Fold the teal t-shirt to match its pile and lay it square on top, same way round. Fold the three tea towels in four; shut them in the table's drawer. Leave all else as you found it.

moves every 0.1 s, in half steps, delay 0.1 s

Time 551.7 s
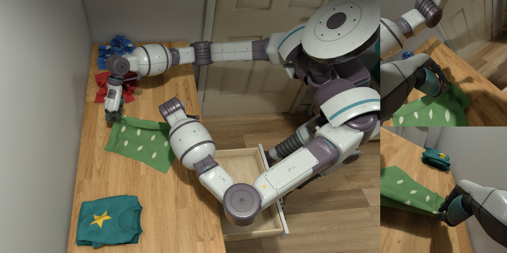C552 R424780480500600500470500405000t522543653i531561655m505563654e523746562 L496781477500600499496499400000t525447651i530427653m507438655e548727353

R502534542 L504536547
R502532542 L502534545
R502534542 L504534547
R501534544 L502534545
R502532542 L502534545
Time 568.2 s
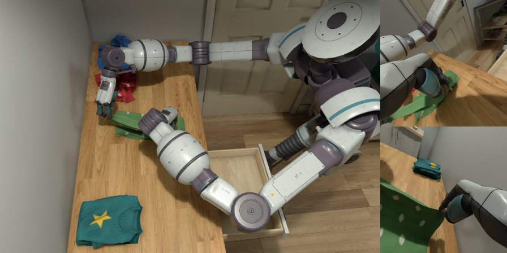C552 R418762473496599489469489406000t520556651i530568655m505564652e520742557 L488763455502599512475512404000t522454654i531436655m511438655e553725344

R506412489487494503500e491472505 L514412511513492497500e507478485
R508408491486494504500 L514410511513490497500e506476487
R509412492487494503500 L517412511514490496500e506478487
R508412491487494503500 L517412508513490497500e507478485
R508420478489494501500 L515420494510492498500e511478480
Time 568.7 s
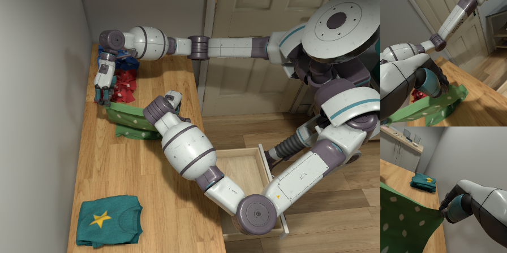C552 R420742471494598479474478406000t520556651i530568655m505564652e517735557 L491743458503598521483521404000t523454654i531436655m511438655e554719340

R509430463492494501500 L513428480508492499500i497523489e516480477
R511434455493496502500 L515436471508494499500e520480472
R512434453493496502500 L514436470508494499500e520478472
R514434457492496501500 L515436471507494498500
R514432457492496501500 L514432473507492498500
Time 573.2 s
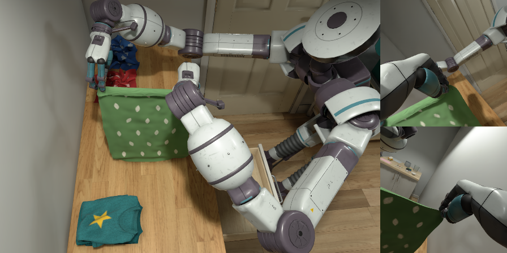C552 R430685438494591458487458410000t520555651i530568655m505564652e507713535 L503686439499590543502543410000t523454654i531436655m511439655e570702323

hold
hold
hold
hold
hold
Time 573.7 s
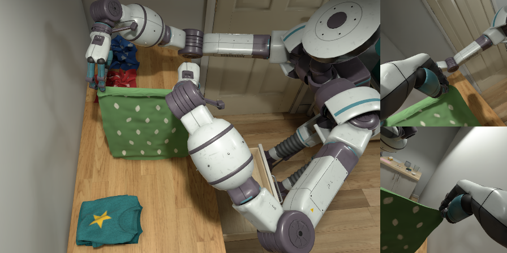C552 R430685438494591458487458410000t520555651i530568655m505564652e507713535 L503686439499590543502543410000t523454654i531436655m511439655e570702323

hold
hold
R500510513 L499510514497500500500
R500520528503500500500 L499522530496498499500
R497526539504500498500 L497528542496498499500
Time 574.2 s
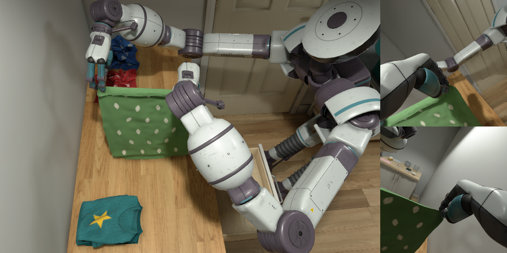C552 R430685438493591458487458410000t520555651i530568655m505564652e507714536 L503686440499591542502542409000t523454654i531436655m511439655e569702323

R496524540504498498500 L497528542496500499500
R498524537504498498500 L498526537496500499500
R500526536 L497526536496500499500e484496513
R500530538504500498500 L499530540497500500500
R499534543506500499500 L499534543496500502500
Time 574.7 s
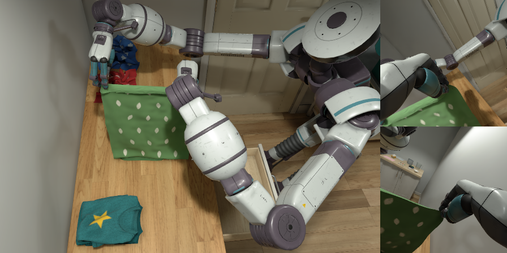C552 R429692448495592461487461409000t520555651i530568655m505564652e509717542 L502693450499592538503538408000t523454654i531436655m511439655e565703327

R498534547 L499536546
R498536544503500500500e511514534 L498536547496500499500
R498538544504500498500 L499536546496500499500
R498536544506500499500 L498536547496500499500
R500542548506500499500 L498542550494498501500e478500524
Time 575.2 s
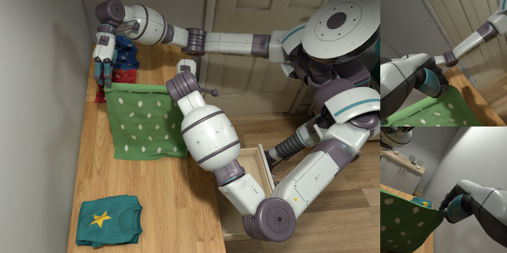C552 R429701459495593464487464408000t520555651i530568655m505564652e511722550 L502702461499594535503535406000t523454654i531436655m511439655e559704332

R500548551508500499500 L499548553492498501500e475496528
R499552553510500498500 L499550556492500501500e473496530
R497550554510498498500 L499552558490500500500
R497552554510498498500 L498550557492500501500
R497550554508500499500 L498550557492500501500
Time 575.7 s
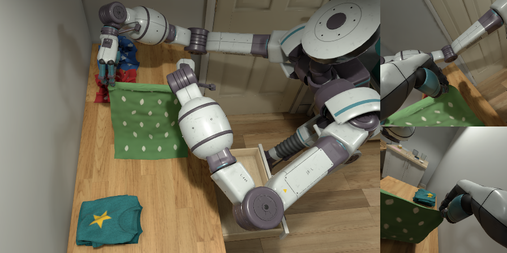C552 R429713473496596471487471405000t520555651i530568655m505564652e515727558 L502715474499596528503528404000t523454654i531436655m511439655e552704340

R499550553508500499500 L499552556493500499500
R499550553510500498500 L499550556490500500500
R499550553510500498500 L497550554492500501500e473496543
R498550550508500499500 L497548554492500501500
R498550550508500499500 L499548553493498499500
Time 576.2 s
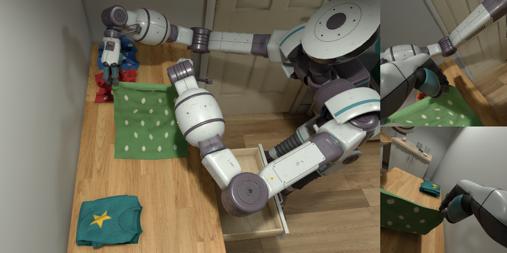C552 R428726486497598478486478403000t520556651i530568655m505565652e519730565 L501728488500598520503521402000t523454654i531436655m511439655e545705351

R498550550508500499500 L500550551493500499500
R498548550508500499500 L497550552494500501500
R498550550508500499500 L497550552494500501500e478502544
R498550550508500499500e516506525 L500548554493500499500e477500548
R498550550507500498500e516504525 L499548553492500501500
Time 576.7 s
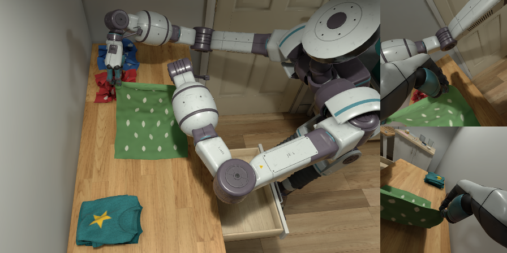C552 R428739500498599485486485402000t520556651i530568655m505565652e523733572 L501741502500599515503515401000t523454654i531436655m511439655e538706363

R498548550507500498500 L499550553492500501500
R499546546508500499500 L498546550494498501500
R499528530 L498530532
R500510513 L501510511499500502500
hold
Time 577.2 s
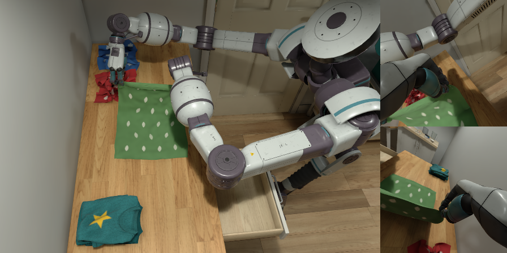C552 R427750512499600491486491401000t520556651i530568655m505565652e526735577 L500752514500600509504509400000t523454654i531436655m511439655e534708375

Ri499477489
hold
hold
Rt506527487
hold
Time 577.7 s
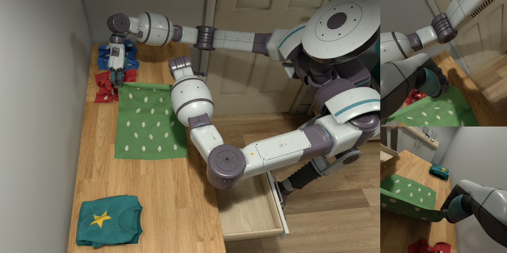C552 R427750511499600491486491401000t520555651i525569655m505565652e526735577 L500752513499600508503508400000t523454654i531436655m511439655e534708375

hold
hold
hold
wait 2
R495506478503498500500 L497506485497498500500
R492510455506496499500 L494510469493496499500
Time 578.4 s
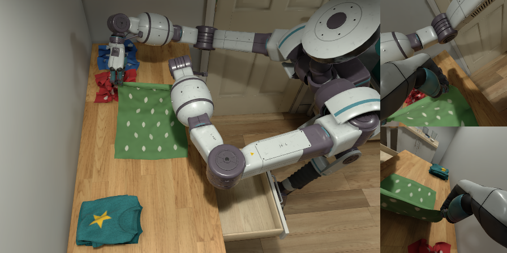C552 R427750511499600491486491401000t520555651i525569655m505565652e527735577 L500752514499600508503508400000t523454654i531436655m511439655e534708375

R489514440508494499500 L493512458493496499500
R488512442510494500500 L494512457493496499500e508488478
R490512446510496500500 L494514459493496499500e508486478
R491514447508496499500 L494512459493496499500
R497518446 L498516455
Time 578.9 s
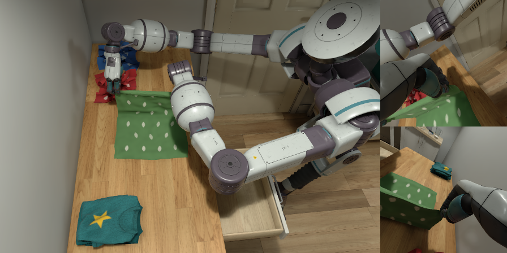C552 R425753499500600498490498401000t520555651i526569655m505565653e521734567 L498755504499600503507503400000t523454654i531436655m511439655e536706369

R500522443502498501500m502491496 L501520447
R505526443 L505526443498498499500
R504524441 L505524443e524512455
R504524444 L505524443498500499500e525508453
R504524444 L505524445e526510454
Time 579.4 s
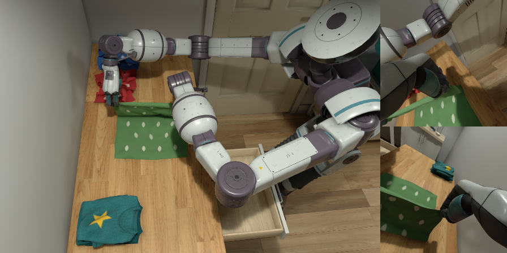C552 R425758486500600500491500400000t520555651i526569655m506565653e518737559 L499759492500600501508501400000t523454654i531436655m511439655e541709359

R504532447 L505534445e527518457
R504538447t505527487 L503540448e527522460
R506548448 L505546450e529524461
R503544448 L503544448e529524464
R503544448 L503544448e530522463
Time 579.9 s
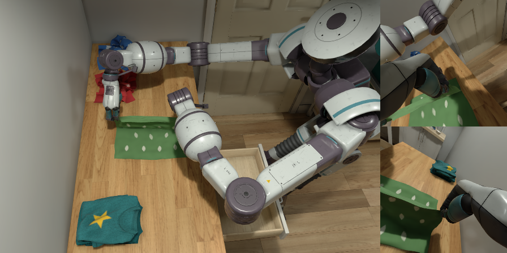C552 R426767472500600500491500400000t520555651i526569655m506565653e518741552 L500768478500600500508500400000t523454654i531436655m511439655e548713348

R503546451 L505546450e530522463
R504544457 L504542457
R502542466 L505542465
R503540471e501510483 L503540471
R503540471e501510483 L503540471
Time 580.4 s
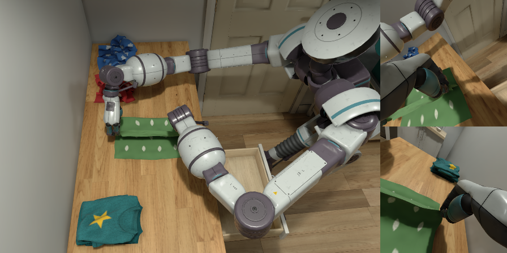C552 R427779459500600500491500400000t520555651i526569655m506565653e518746545 L501780465500600500508500400000t523454654i531436655m511439655e555719340

R503540471 L503540471
R503542471 L503542471
R500532477 L500534477
R501526486 L501528483
R502524491 L500522490
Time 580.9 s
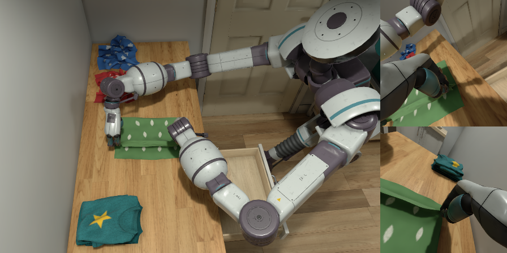C552 R428789452500600500491500400000t520555651i526569655m506565653e518749540 L501790458500600500508500400000t523454654i531436655m511439655e559724336

R501524493 L501522493
R500524490 L502524491
R500522490 L500524490e505502494
R501514493 L501514493e503500497
hold
